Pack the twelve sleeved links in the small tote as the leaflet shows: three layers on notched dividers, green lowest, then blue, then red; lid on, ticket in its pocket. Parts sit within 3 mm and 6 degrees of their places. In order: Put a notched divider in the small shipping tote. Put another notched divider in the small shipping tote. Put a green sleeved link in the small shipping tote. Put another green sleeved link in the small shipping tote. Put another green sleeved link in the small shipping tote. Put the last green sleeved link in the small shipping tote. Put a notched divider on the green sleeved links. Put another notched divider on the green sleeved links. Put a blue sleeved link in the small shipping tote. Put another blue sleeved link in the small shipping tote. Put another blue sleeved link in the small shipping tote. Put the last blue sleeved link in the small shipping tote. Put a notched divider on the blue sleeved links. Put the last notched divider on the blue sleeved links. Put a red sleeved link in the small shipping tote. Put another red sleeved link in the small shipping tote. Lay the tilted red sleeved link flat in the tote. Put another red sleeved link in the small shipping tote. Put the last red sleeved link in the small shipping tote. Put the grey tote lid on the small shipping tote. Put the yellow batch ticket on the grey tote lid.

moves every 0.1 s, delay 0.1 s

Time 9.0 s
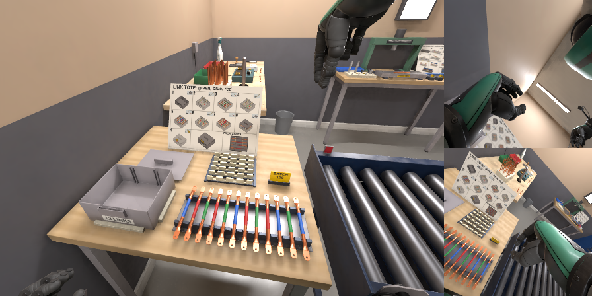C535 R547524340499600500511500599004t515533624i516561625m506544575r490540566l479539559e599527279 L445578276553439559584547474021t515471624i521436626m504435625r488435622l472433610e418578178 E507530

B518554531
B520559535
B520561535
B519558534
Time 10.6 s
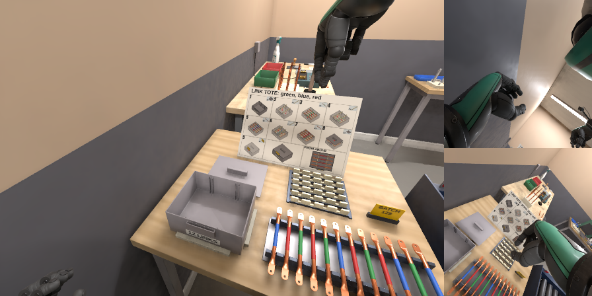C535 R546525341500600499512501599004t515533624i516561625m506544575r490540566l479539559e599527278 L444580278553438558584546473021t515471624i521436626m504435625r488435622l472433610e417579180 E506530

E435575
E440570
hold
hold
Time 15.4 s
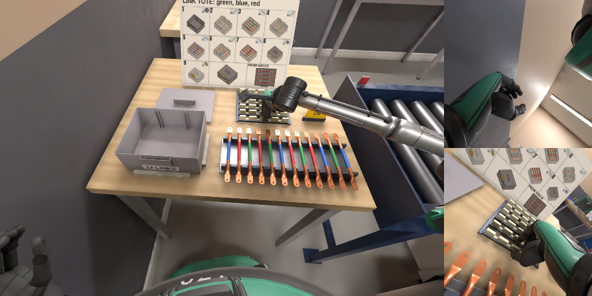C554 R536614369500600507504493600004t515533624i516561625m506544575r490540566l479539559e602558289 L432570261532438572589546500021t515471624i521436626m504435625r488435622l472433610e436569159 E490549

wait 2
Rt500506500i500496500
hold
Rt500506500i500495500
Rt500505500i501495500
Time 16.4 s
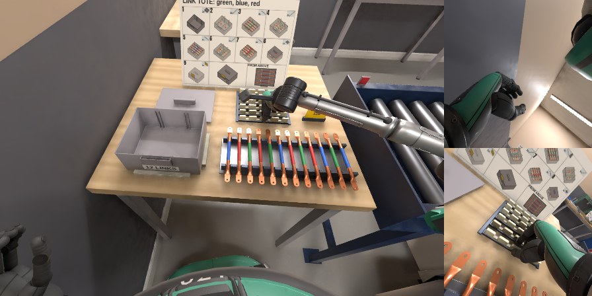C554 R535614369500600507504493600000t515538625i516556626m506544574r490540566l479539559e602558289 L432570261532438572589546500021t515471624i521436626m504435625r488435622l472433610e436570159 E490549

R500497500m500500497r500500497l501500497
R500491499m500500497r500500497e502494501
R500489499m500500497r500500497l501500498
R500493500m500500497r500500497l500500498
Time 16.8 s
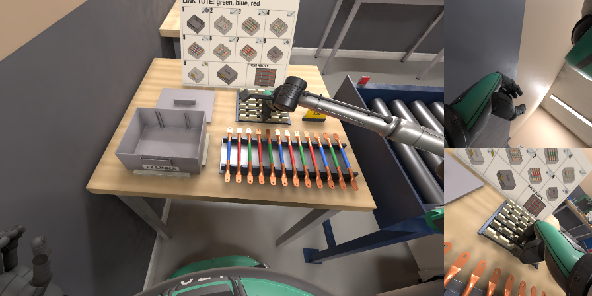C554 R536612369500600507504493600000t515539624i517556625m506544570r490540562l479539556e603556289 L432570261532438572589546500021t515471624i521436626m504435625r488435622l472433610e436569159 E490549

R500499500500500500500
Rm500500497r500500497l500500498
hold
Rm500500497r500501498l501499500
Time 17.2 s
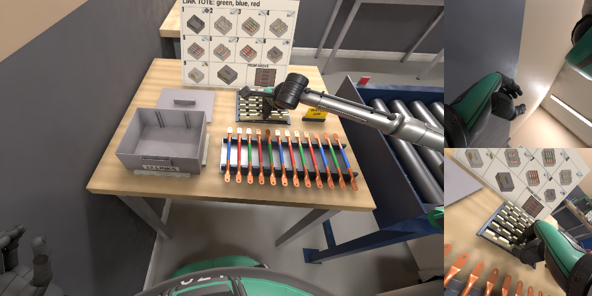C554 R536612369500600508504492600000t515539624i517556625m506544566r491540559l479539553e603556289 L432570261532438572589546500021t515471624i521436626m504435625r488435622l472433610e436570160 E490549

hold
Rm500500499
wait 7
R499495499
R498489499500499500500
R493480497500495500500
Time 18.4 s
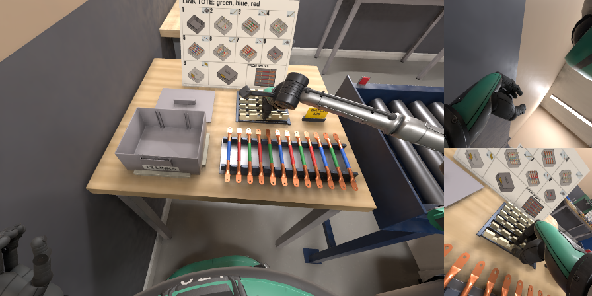C554 R535610369500600508503492600000t515539624i517556625m506544565r491541558l479538554e603556289 L432570261532438572589546500021t515471624i521436626m504435625r488435622l472433610e436570159 E490549

R487474494500491500500
R479472490501486500500
R474475487501483499500
R471479486500481499500
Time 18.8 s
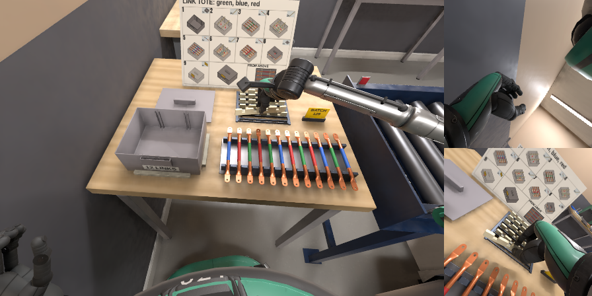C554 R528600365499600509486491599000t515539624i517556625m506544565r491541558l479538554e604553290 L432570261532438572589546500021t515471624i521436626m504435625r488435622l472433610e436570160 E490549

R470482486500480499500
R470485487500480500500
R470487486501480500500e496495506
R471488486501481500500e495495507
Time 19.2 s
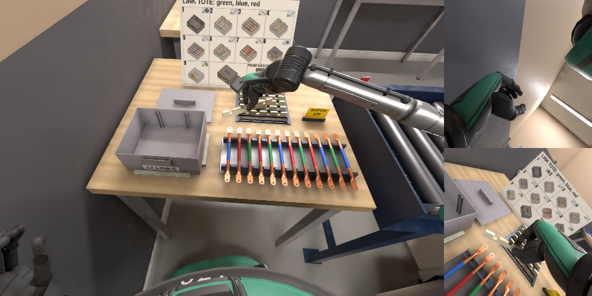C554 R516593359498600509460491591000t515539624i517556625m506544565r491541558l479538554e602552292 L432570261532438572589546500021t515471624i521436626m504435625r488435622l472433610e436570160 E490549

R471489486501480500500
R471490486500480500500
R470491486500480500500
R470492486500481500500
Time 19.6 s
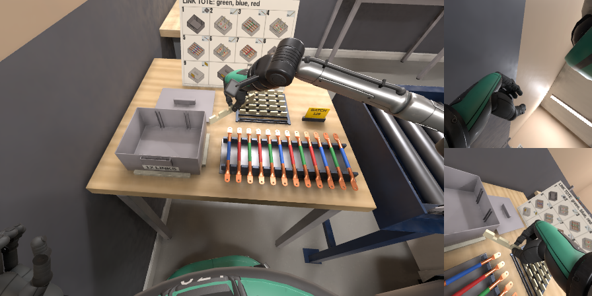C554 R506590354496600509439491579000t515539624i517556625m506544565r491541558l479538554e600551294 L432570261532438572589546500021t515471624i521436626m504435625r488435622l472433610e436570159 E490549

R470492486501481499500
R471493486501481499500
R470493486500480500500
R471494486500480500500
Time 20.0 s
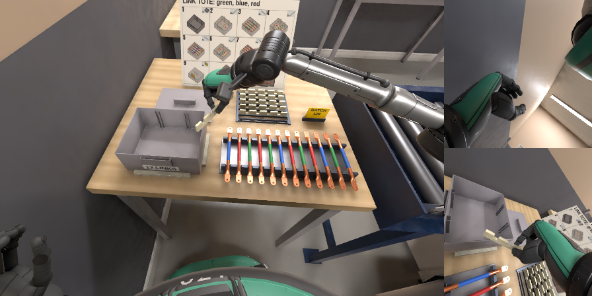C554 R492586348495600508418491557000t515539624i517556625m506544565r491541558l479538554e593551299 L432570261532438572589546500021t515471624i521436626m504435625r488435622l472433610e436570159 E490549

R471495486500480500500
R471497486501480500500e481498512
R470498487501481500500
R472500487501482500500
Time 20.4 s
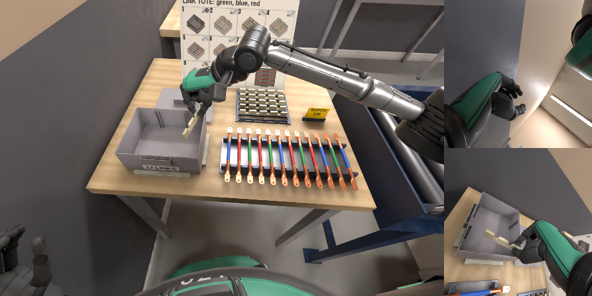C554 R482585343493599508407491535000t515539624i517556625m506544565r491541558l479538554e587551303 L432570261532438572589546500021t515471624i521436626m504435625r488435622l472433610e436570159 E490549

R475503488500483500500
R480507490500486500500
R484510493500490500500
R490511495500494500500
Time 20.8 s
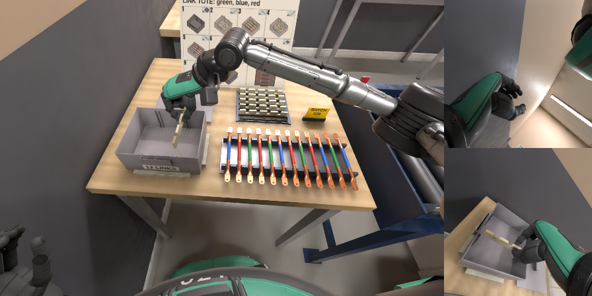C554 R472587338492599506401491513000t515539624i517556625m506544565r491541558l479538554e578553306 L432570261532438572589546500021t515471624i521436626m504435625r488435622l472433610e436569159 E490549

R495510498500497500500
hold
R500502500
hold
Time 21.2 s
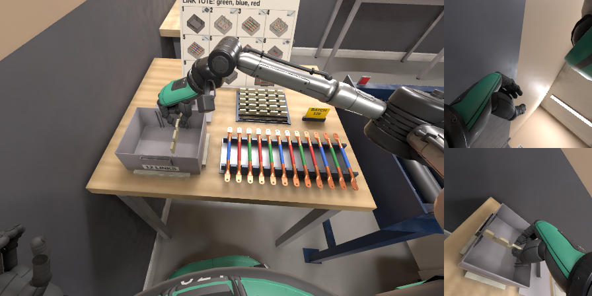C554 R470590337492599506401491510000t515539624i517556625m506544565r491541558l479538554e577554306 L432570261532438572589546500021t515471624i521436626m504435625r488435622l472433610e436569159 E490549

hold
R501502501500501499500
R502505501
R501506501
R500506500499501499500
R500505499498501500500
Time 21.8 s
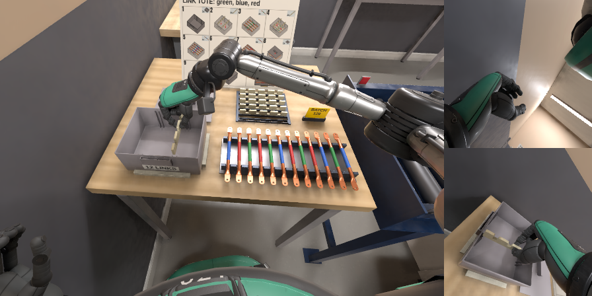C554 R471592337493600506401492511000t515539624i517556625m506544565r491541558l479538554e577554306 L432570261532438572589546500021t515471624i521436626m504435625r488435622l472433610e436569159 E490549

R500504499497501500500
R500504500496500500500
R500504501496500500500
R500504501
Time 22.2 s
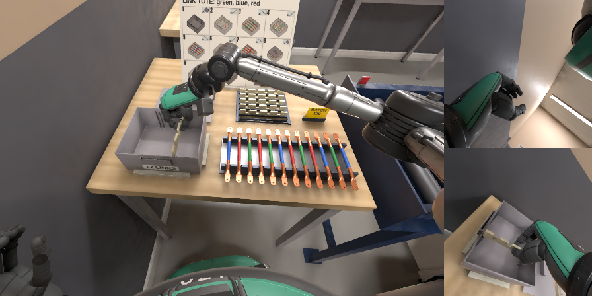C554 R471594337493600502401493512000t515539624i517556625m506544565r491541558l479538554e576555306 L432570261532438572589546500021t515471624i521436626m504435625r488435622l472433610e436569159 E490549

R500503500
R500505500
R500507500
R500510500
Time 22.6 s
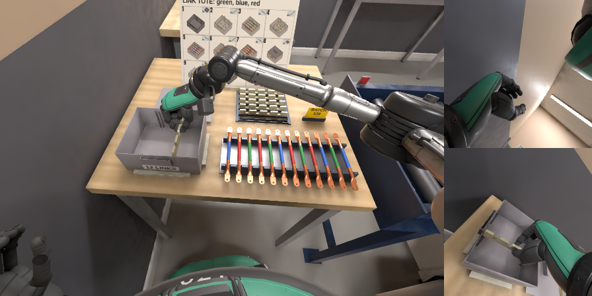C554 R471596337493600501401493512000t515539624i517556625m506544565r491541558l479538554e576556306 L432570261532438572589546500021t515471624i521436626m504435625r488435622l472433610e436569159 E490549

R500513500
R500518500
R500522500500499500500
R500525500
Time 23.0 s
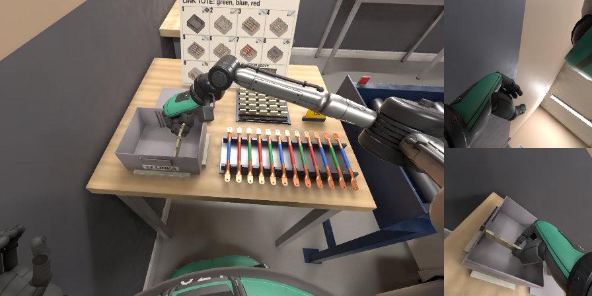C554 R471601337493600500401493512000t515539624i517556625m506544565r491541558l479538554e576558305 L432570261532438572589546500021t515471624i521436626m504435625r488435622l472433610e436569159 E490549

R500524500
R500520500e499504498
R500515499
R500510500
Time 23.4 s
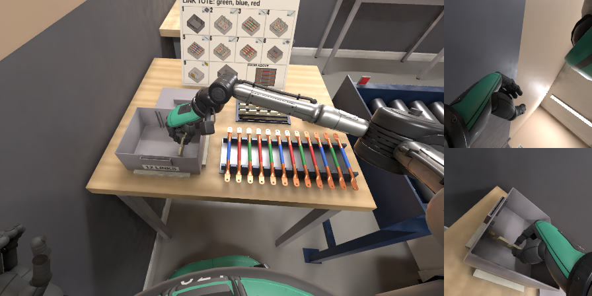C554 R471611337493600500401493511000t515539624i517556625m506544565r491541558l479538554e575561304 L432570261532438572589546500021t515471624i521436626m504435625r488435622l472433610e436569159 E490549

R500507500
hold
hold
hold
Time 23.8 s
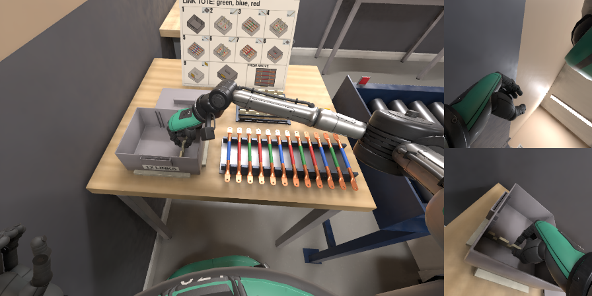C554 R471614337493600500401493511000t515539624i517556625m506544565r491541558l479538554e575562303 L432570261532438572589546500021t515471624i521436626m504435625r488435622l472433610e436570159 E490549

Rt501505499i501496499
Rt501500500i500499500
Rt500499500i500501500
Rt500498500i500501500
Rt500498500i500502500
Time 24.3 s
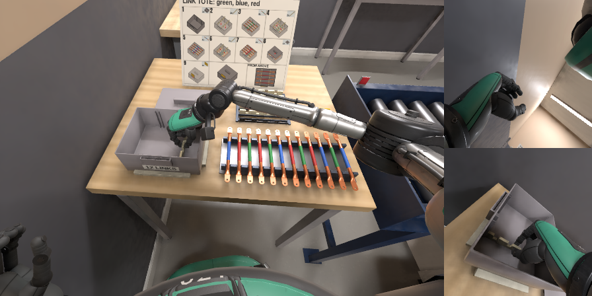C554 R471613337493600500401493511000t515537624i517557625m506544565r491541558l479538554e575562303 L432570261532438572589546500021t515471624i521436626m504435625r488435622l472433610e436570159 E490549

Rt500497500i500503500
hold
Rt500497500i499502500m500499503r500500502l500500502
Rm500498504r500499504
Rt500498500i499501500m500500507l499501504
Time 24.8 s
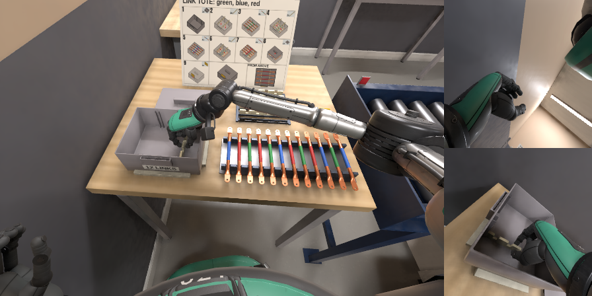C554 R471614337493600500401493512002t515535624i517560625m506544565r491541558l479538554e575562303 L432570261532438572589546500021t515471624i521436626m504435625r488435622l472433610e436570159 E490549

R500497500r500498503l500500503
R500492499r499500502l500500503
R501482500m500500502r499500502
R502470501500501500500m500500502
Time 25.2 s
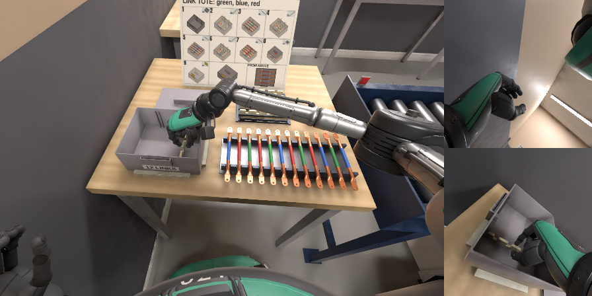C554 R471612337493600500401493511004t515533624i516561625m506544572r490539563l479539559e575561304 L432570261532438572589546500021t515471624i521436626m504435625r488435622l472433610e436570159 E490549

R507459504500504500500r500500502
R514453507500509500500
R522456512500514500500r500501501
R528466515500518500500r500501501
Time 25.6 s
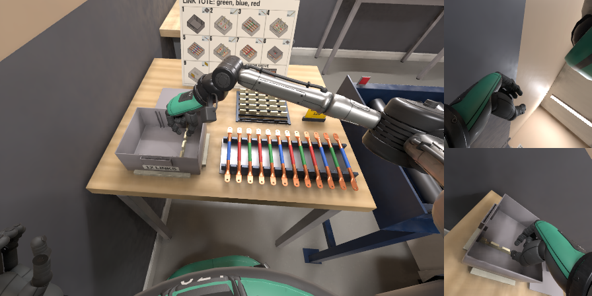C554 R475595339493600501402493520004t515533624i516561625m506544574r490539565l479539559e580555305 L432570261532438572589546500021t515471624i521436626m504435625r488435622l472433610e436570159 E490549

R531480517500520500500
R531489518500521500500e523490492
R531496518500521500500
R531500518500521500500
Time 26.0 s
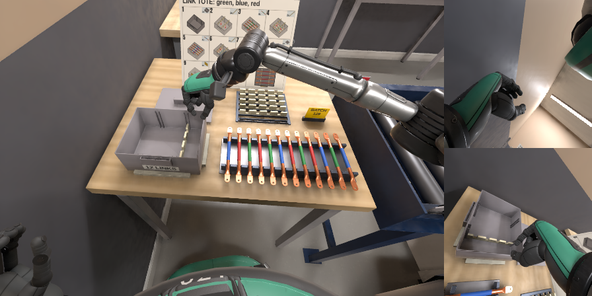C554 R487588347493600503411493546004t515533624i516561625m506544574r490540566l479539559e590551302 L432570261532438572589546500021t515471624i521436626m504435625r488435622l472433610e436570159 E490549

R532504517500520500500
R532507517500520500500
R532508518500521500500
R531510518500521500500
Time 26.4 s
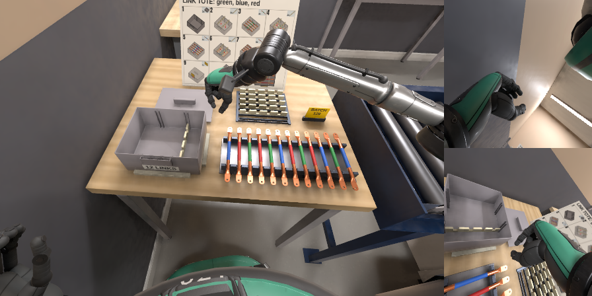C554 R498589353494600505426492566004t515533624i516561625m506544574r490540566l479539559e595551298 L432570261532438572589546500021t515471624i521436626m504435625r488435622l472433610e436569159 E490549

R531511518500521500500
R531512517500520499500
R531512517501521499500
R531512518501521500500
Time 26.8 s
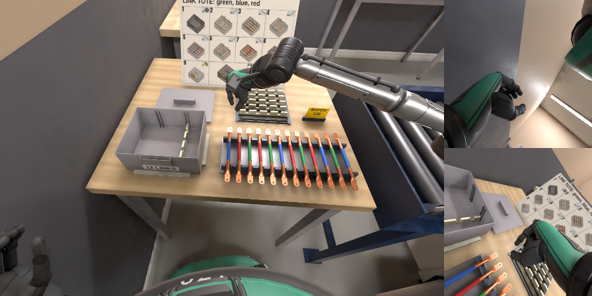C554 R510593360496600506448493585004t515533624i516561625m506544574r490540566l479539559e599551295 L432570261532438572589546500021t515471624i521436626m504435625r488435622l472433610e436569159 E490549

R531513518501521500500e505500495
R532514518500521500500
R531514518500520500500
R529515517500519500500
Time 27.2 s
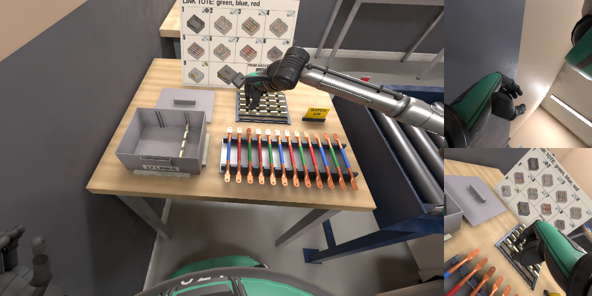C554 R523598368497600508475492596004t515533624i516561625m506544574r490540566l479539559e601552293 L432570261532438572589546500021t515471624i521436626m504435625r488435622l472433610e436569159 E490549

R525514515500517500500
R521514512500514500500
R515513509500510499500
R509510506501506499500
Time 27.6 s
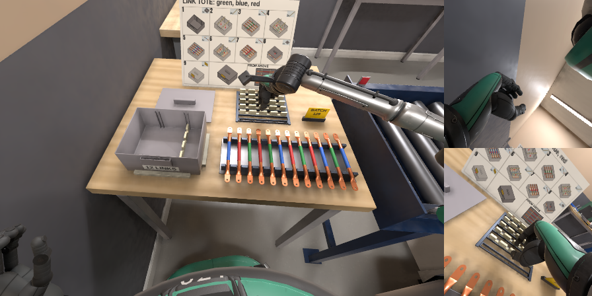C554 R534605375499600507500493600004t515533624i516561625m506544574r490540566l479539559e601555292 L432570261532438572589546500021t515471624i521436626m504435625r488435622l472433610e436570159 E490549

R504507503
R502503501500501500500
hold
hold
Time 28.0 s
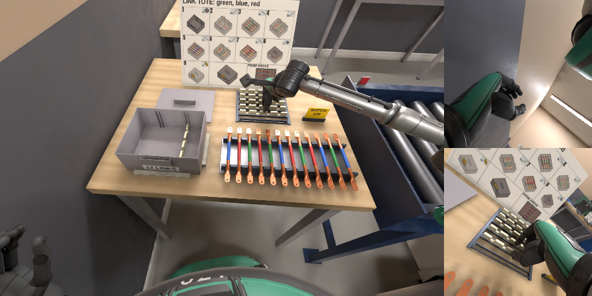C554 R536608376500600508504492600004t515533624i516561625m506544574r490540566l479539559e600555292 L432570261532438572589546500021t515471624i521436626m504435625r488435622l472433610e436570159 E490549

hold
R500505501
R500510501
R500513501
R500512501501500500500
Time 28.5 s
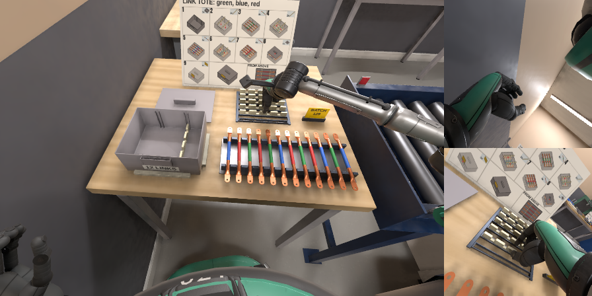C554 R536610376500600508504492600004t515533624i516561625m506544574r490540566l479539559e600556292 L432570261532438572589546500021t515471624i521436626m504435625r488435622l472433610e436570160 E490549

R500510501
R500507501
hold
R499501500
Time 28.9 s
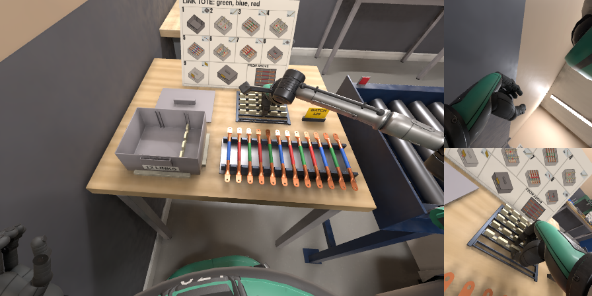C554 R536614377500600508504492600004t515533624i516561625m506544574r490540566l479539559e599558292 L432570261532438572589546500021t515471624i521436626m504435625r488435622l472433610e436570160 E490549

hold
hold
hold
Rt500505500i500495500
hold
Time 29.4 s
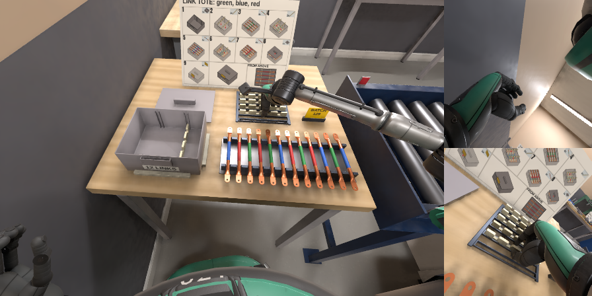C554 R536614377500600508504492600003t515534624i516560625m506544574r490540566l479539559e599558292 L432570261532438572589546500021t515471624i521436626m504435625r488435622l472433610e436570160 E490549

Rt500505500i500495500
Rt500505500i501495500
Rt500501500
Rt500504498i501495498
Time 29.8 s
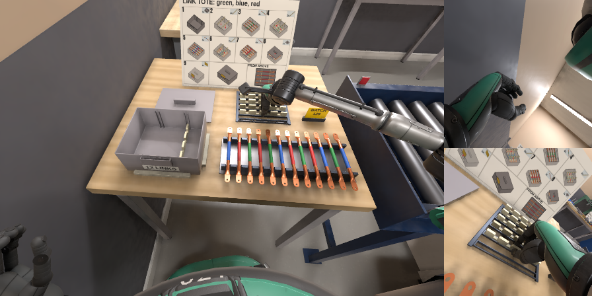C554 R536614377500600508504492600000t515538625i516556626m506544574r490540566l479539559e599558292 L432570261532438572589546500021t515471624i521436626m504435625r488435622l472433610e436570160 E490549

Rt501508497i501492497m500500497r500500497l500501498
Rt501511496i501491496l501500497
R500497500m500500497r500500497l501501497
R500491500m500500497r500500497l501501497
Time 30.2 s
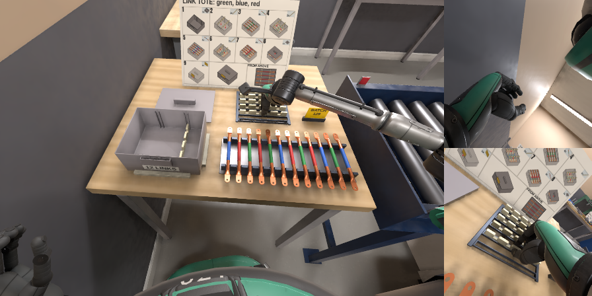C554 R536614377500600508504492600000t515538624i516555625m506544571r490540563l479539557e599558292 L432570261532438572589546500021t515471624i521436626m504435625r488435622l472433610e436570159 E490549

R500489500m500500497r500500497
R500493500m500500497l500500498
Rm500500497r500500497l500500498
hold
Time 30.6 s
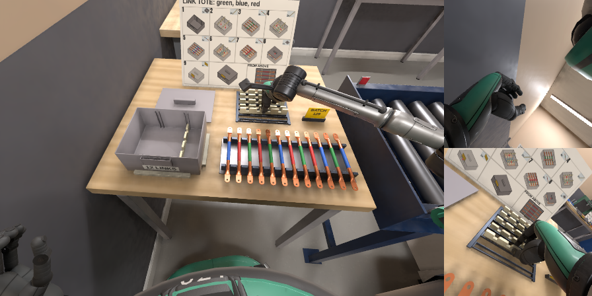C554 R536611377500600508504492600000t515538624i516555625m507544567r490540559l479540554e599557292 L432570261532438572589546500021t515471624i521436626m504435625r488435622l472433610e436570160 E490549

Rm500500497r500501497l500501498
Rl501499500
Rm500500498
Rl501499501
Rl501499501
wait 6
R500494499
R499488499e502493502
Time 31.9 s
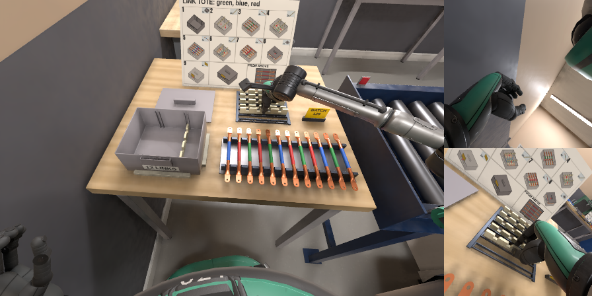C554 R536611377500600508504492600000t515538624i516555625m507544565r490541557l479539554e599557292 L432570261532438572589546500021t515471624i521436626m504435625r488435622l472433610e436570160 E490549

R494477498500497500500
R488470495500494499500
R477466490500488499500
R467467486500484499500
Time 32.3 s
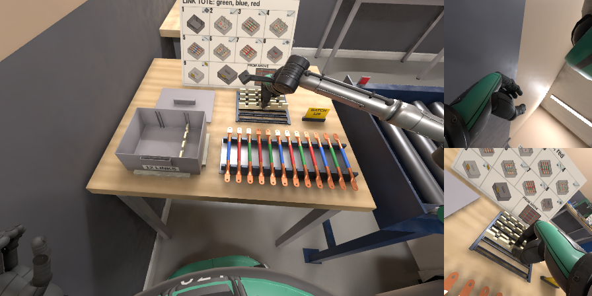C554 R532602375500600509498491600000t515538624i516555625m507544565r490541557l479539554e600553293 L432570261532438572589546500021t515471624i521436626m504435625r488435622l472433610e436570159 E490549

R461472484500481500500
R460479483500480500500
R460485483501479500500e491496509
R459488483501479499500e491496509
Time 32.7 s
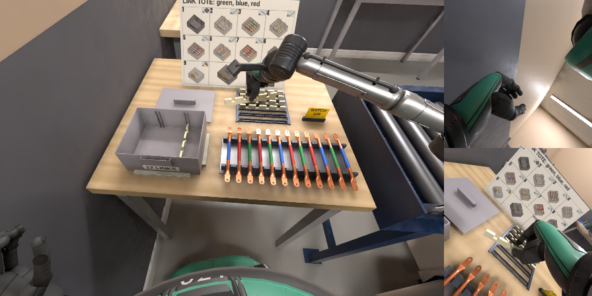C554 R519592370499600509476491597000t515538624i516555625m507544565r490541557l479539554e598552295 L432570261532438572589546500021t515471624i521436626m504435625r488435622l472433610e436570160 E490549

R460491483501479499500
R459493482500480500500
R460495482500480500500
R460496483500480500500
